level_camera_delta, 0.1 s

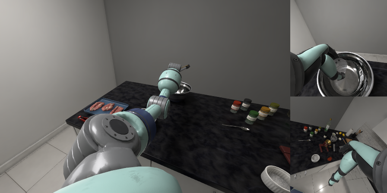R 375 31 60, 0 100 0, 94 0 35, 96, tips 15 -12 123, 21 106 124, 4 106 125, -13 107 122. L 247 358 843, 38 90 21, 18 16 -97, 46, tips 15 -16 124, 21 -76 125, 4 -76 125, -12 -70 121. Camera 531, -1 50 86, 100 1 0

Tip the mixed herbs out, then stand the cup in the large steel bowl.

R500500500 L502515505501500500485t500489498i499507499m500505499r500500500
